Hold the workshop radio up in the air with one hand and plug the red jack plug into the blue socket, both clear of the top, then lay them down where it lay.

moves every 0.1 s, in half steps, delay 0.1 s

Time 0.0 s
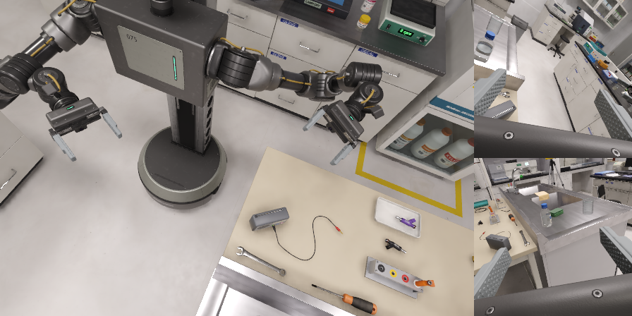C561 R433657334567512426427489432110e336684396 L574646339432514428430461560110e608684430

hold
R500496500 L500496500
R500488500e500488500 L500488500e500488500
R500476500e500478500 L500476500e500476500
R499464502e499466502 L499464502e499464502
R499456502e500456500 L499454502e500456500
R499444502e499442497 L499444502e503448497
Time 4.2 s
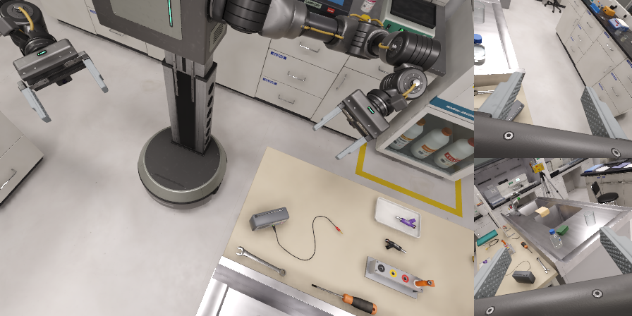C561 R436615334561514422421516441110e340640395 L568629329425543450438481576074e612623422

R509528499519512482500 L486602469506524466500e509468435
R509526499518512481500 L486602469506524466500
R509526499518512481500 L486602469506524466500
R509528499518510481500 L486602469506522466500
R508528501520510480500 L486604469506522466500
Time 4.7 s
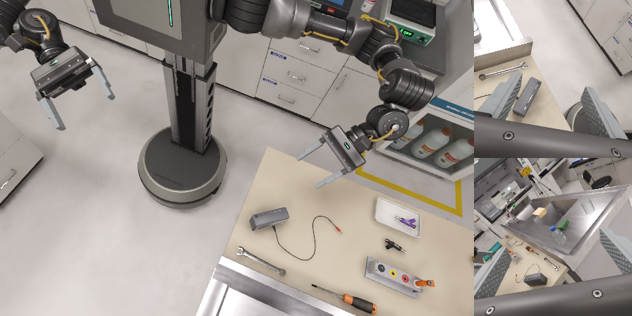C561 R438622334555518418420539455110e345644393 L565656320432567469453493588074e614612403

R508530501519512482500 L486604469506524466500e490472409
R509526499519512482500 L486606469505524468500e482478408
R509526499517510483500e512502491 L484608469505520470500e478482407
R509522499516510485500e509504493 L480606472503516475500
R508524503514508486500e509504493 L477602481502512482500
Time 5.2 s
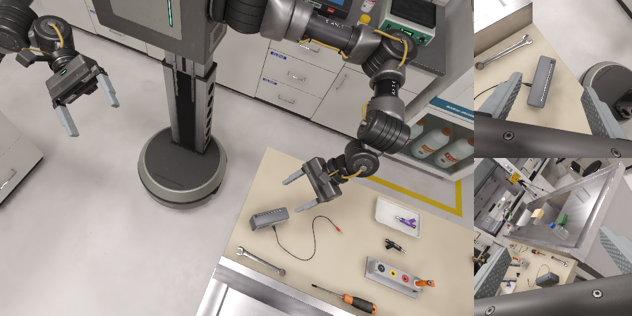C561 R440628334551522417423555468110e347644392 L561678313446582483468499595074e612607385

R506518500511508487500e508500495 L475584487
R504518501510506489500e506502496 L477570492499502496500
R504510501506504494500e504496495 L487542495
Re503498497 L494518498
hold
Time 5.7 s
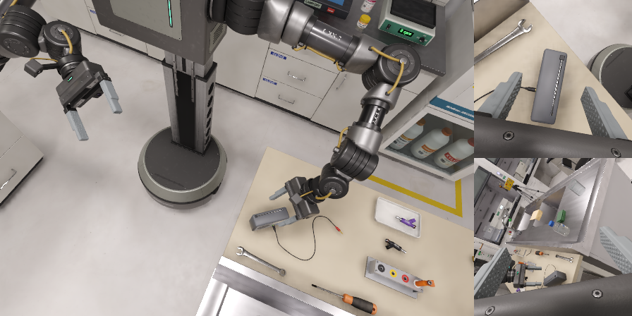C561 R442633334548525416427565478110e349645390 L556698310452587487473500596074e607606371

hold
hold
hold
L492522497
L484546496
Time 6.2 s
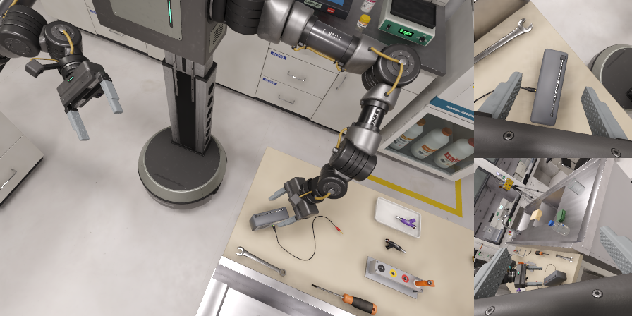C561 R442633334548525416427565478110e349645390 L556698310452587486473500596074e607606371

L476566496
L475570493
L475566493e471520458
L476558496
L478546496
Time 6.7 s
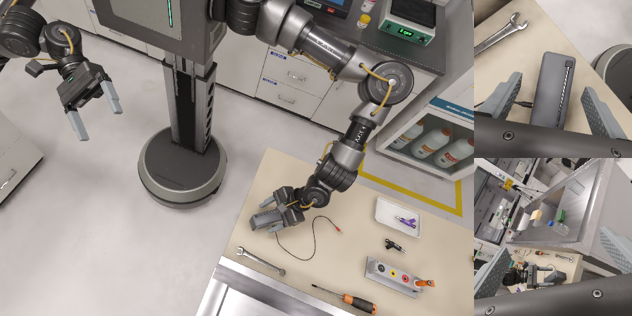C561 R442633334548525416427565478110e349645390 L550715309452587487473500596074e601609360

L481534495
L489520496
L494508498
hold
hold
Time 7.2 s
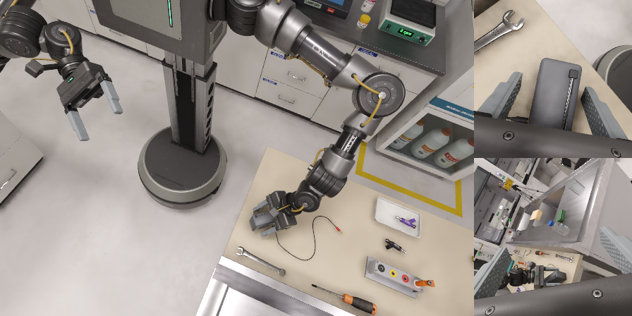C561 R442633334548525416427565478110e349645390 L548720308452587487473500596074e598611356

L499500502500500500460
L500500500500500500460
L500500500500500500460
hold
L500498500500500500460
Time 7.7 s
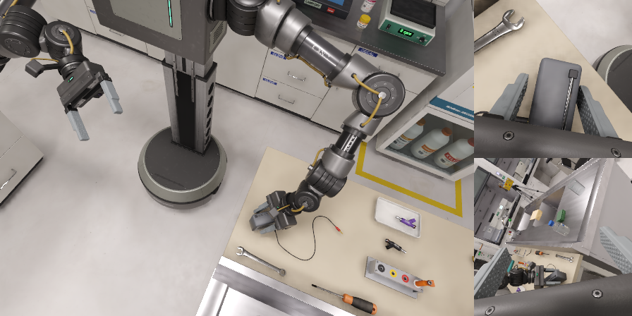C561 R442633334548525416427565478110e349645390 L548720308452587487473500596045e598611356

L500500500500500500460
L500500500500500500490
L500500500500500500490
L500500500500500500490
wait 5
R504512499507504492460 L497472501502496501500
R508526501514508484460 L493442502504494501500
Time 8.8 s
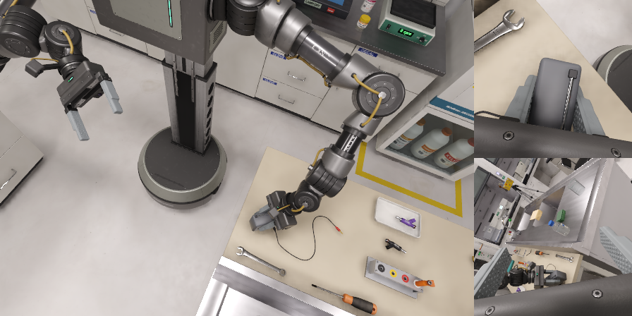C561 R442633334548525416427565478110e349645390 L548720308452587487473500596040e598611356

R512538502521514478460 L487408502506490500500
R514542503524516475460 L482394504510490502500
R516544502527516473466 L475384506513486500500
R516546502529516472500 L471382504514484503500
R515546501529516472500 L467382503515484501500
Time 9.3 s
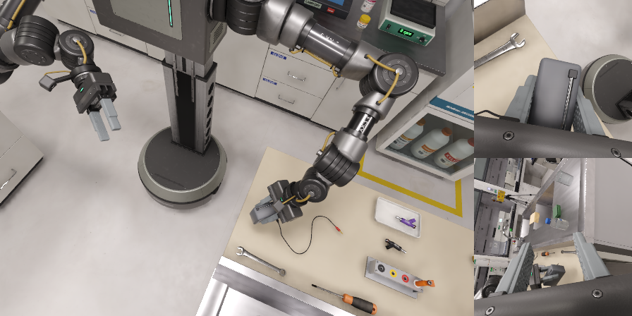C561 R446643334544533416442581502045e354647388 L543695309452587488463492592040e604605365

R515544501529518472500 L467380503515482501500
R515546501529518472500 L464380506515482501500
R515542501527518472500 L462380505516482502500
R514544503530516470500 L462384505516482502500
R514542503530516470500 L458382504516480502500
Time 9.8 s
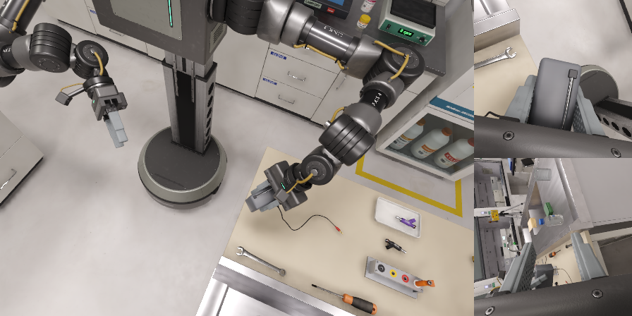C561 R449652334541541419462589526045e358645385 L537670309453588491451482585040e605602366

R515540501529518472500 L453384506516480502500
R514540503527518472500 L446386508518480502500e476466461
R514538503527518472500 L442392509518480502500e471456458
R514540503528516470500 L433394508518478502500
R514538503529516472500 L424400511518478502500
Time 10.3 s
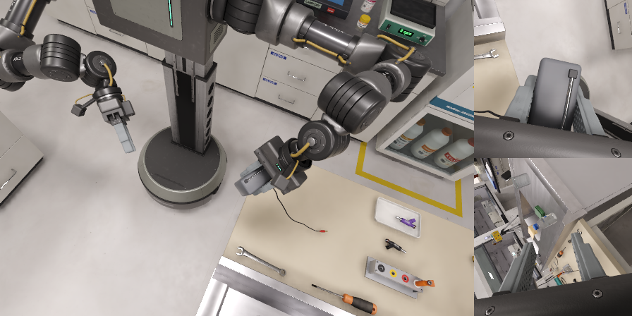C561 R453663335541551425491585553045e363649385 L524642311452588495436469571040e599593357

R513540505529516472500 L417406511518478502500e454442451
R516538504527518472500 L410414512518476502500e451426459
R516538504527518472500 L409420512518476502500e447418464
R516536504527518472500 L403426514518476502500e442420466
R515536505528516470500 L399430515518478502500
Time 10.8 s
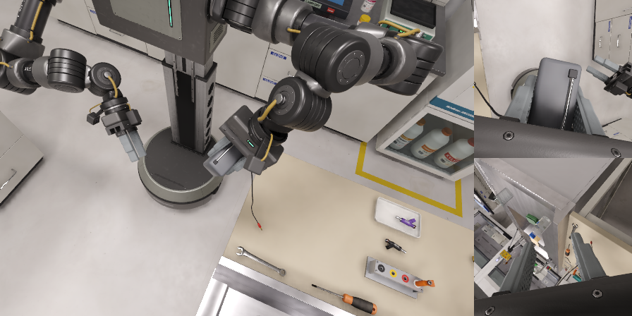C561 R456671335543558431515571569045e366655387 L505624313451587498426460554040e590581349

R516540504528516470500 L395438513518478502500
R516540504527516472500 L392444512518478502500
R516540504527516472500 L391450514518476502500
R518540504527518472500 L395456513518478502500
R518540504527518472500 L406464513516480504500
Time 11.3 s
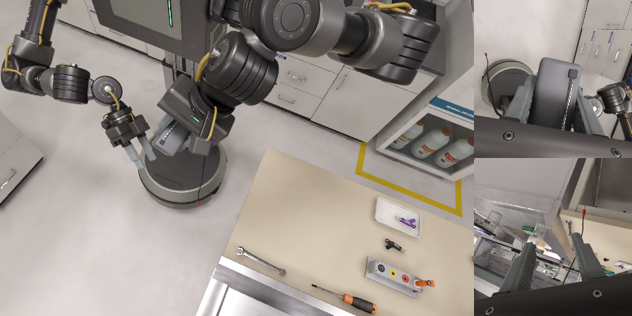C561 R460681336549562439540547579045e369663393 L480610315450587502418452532040e573566339

R519540505527516472500 L415466512514484503500
R519542505527516472500 L428472510510486502500e444472484
R518540502527516472500 L442478509508488501500e453476489
R516536502524516475500 L466488505e474486495
R516534504521512478500 L486494503
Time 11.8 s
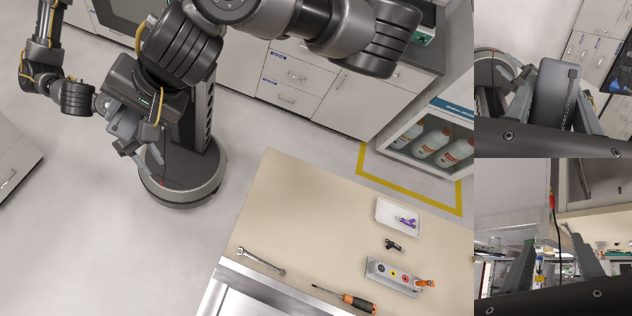C561 R464690336555563446558517579045e373671400 L462604318449586504416449517040e558559333

R516530504517510483500
R512526502514508486500
R508514501510506491500 L502498501502500501500
hold
hold
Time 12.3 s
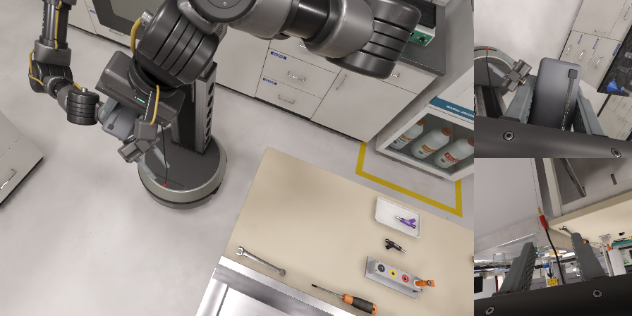C561 R467696337559563449565500576045e376676405 L462604318448585504416448517040e556559333

hold
hold
hold
hold
hold
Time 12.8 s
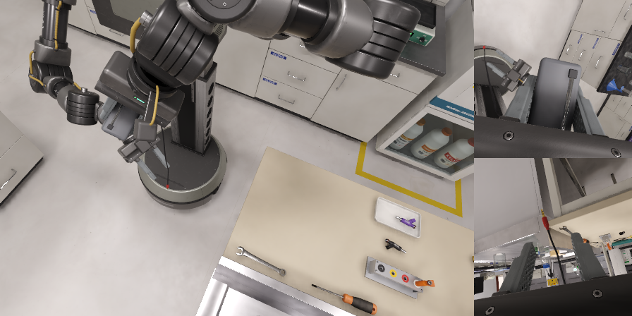C561 R467696337559563450565500576045e376676405 L462603318448585504416448517040e556559333

hold
hold
hold
hold
hold
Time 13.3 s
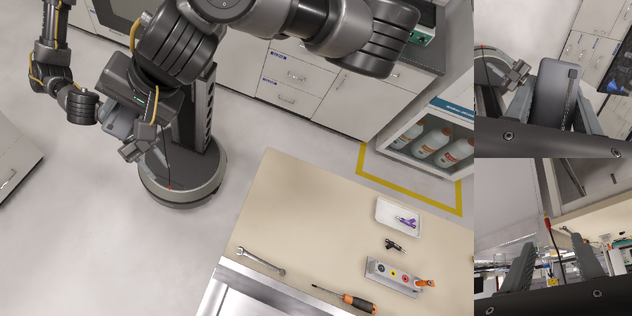C561 R467696337559563449565500576045e376676405 L462603318448585504416448517040e556559333

hold
hold
hold
hold
hold
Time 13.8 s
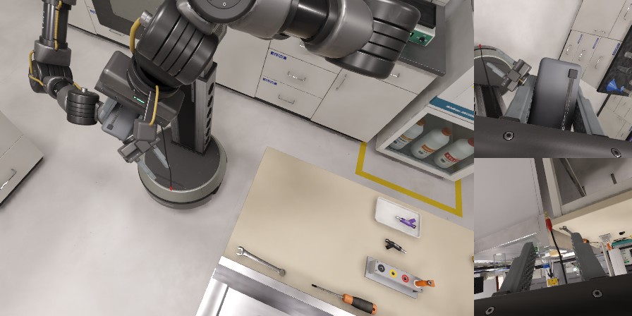C561 R467696337559563450565500576045e376676405 L462603318448585504416448517040e556559333

hold
hold
hold
hold
hold
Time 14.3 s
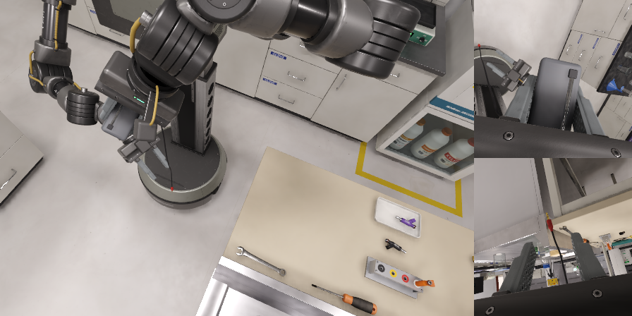C561 R467696337559563450565500576045e376676405 L462603318448585504416448517040e556559333

hold
hold
hold
hold
hold
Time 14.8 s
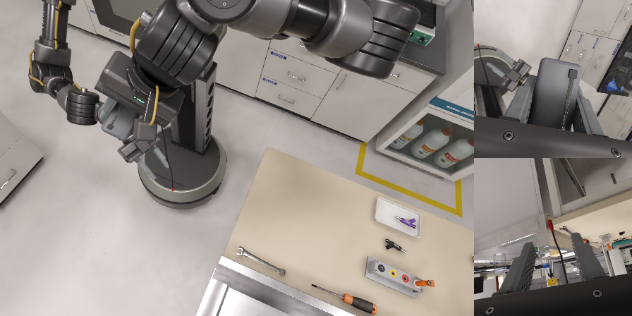C561 R467696337559563450565500576045e376676405 L462603318448585504416448517040e556559333

R509520488492494504500
R519540477487488506500
R529550468487488508500e519502494
R532540465489490507500
R533528467
R528518476
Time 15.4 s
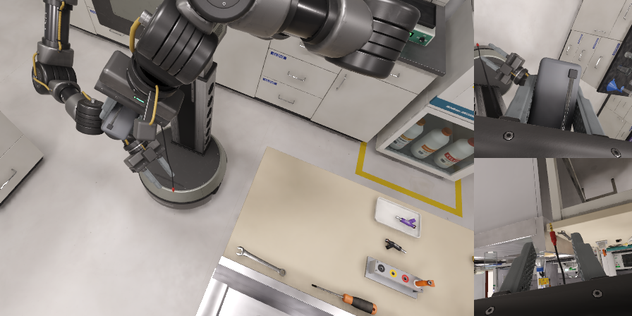C561 R472704331560562449560508580045e379676404 L461603318448586504416448517040e556559333

R517508487
hold
R502498501
hold
hold
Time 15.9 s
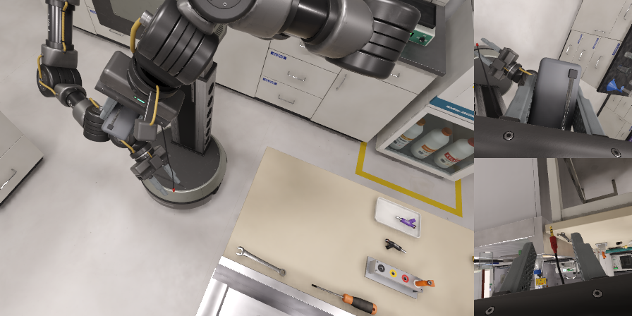C561 R476706328560562449559509580045e383676402 L461603318448585504416448517040e556559333

R500500500
R500500500500500500460
R503500497498500499460
R508498496496500499460
R508500496498500499463
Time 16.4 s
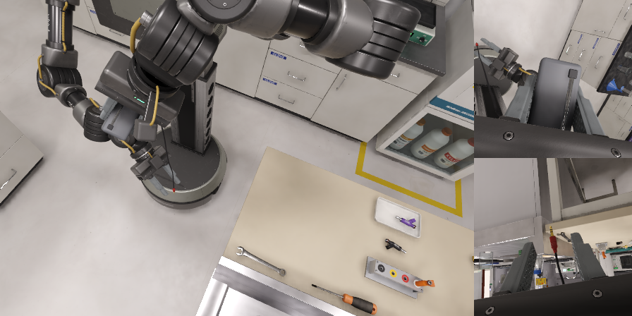C561 R476706328560561449559510580030e384676402 L462603318448585504416448517040e556559333

hold
hold
hold
hold
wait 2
R493490508495500509500 L497528497503494492500
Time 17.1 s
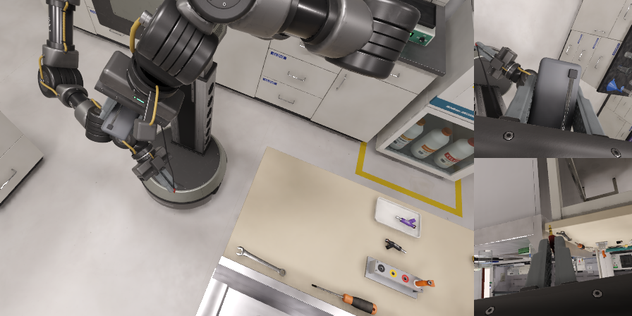C561 R477706327560561448559510580006e384676402 L462603318448585504416448517040e556559333

R486482516489500517500 L495558492505488485500
R478472526484500526500 L490592488509480476500
R473470528484500532500 L486604484508476471500
R472464530481502536500 L484614486510474467500e424516468
R472462530480502537500 L486616486510474467500e417520470
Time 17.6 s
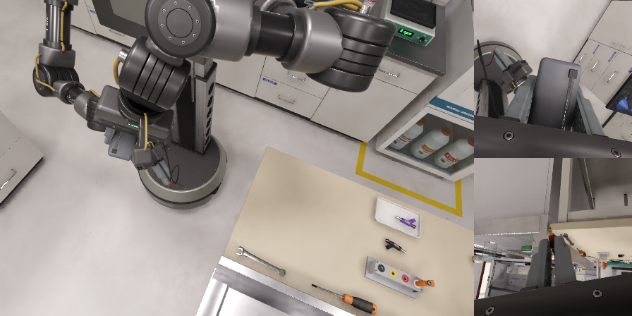C561 R473701332549565442555528578006e381675401 L460621315462593503408462503040e548562328

R472462530480502537500 L488616487510474467500e412522472
R473460528479500539500 L488618487510474467500e406520477
R473460527479502539500 L487616489510474467500e399522480
R474460525479502539500 L486618493510472467500e394536481
R476460519482502538500 L484614498510472467500
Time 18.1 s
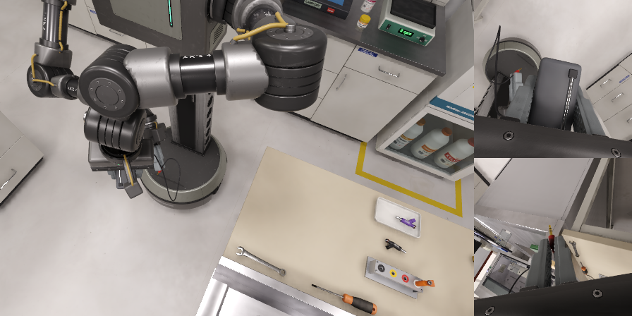C561 R465691339526565429541559569006e381672397 L456652312490599507403492477040e522569321

R478458513482502538500e540512502 L482614504510474467500
R480458508479502539500e538506495 L480614510510474467500e384562498
R482458502479502539500e531490479 L478610513509476469500e384558509
R482462496480502537500e523484477 L477598515508478473500e393558514
R482468491481502534500 L478588520507480475500
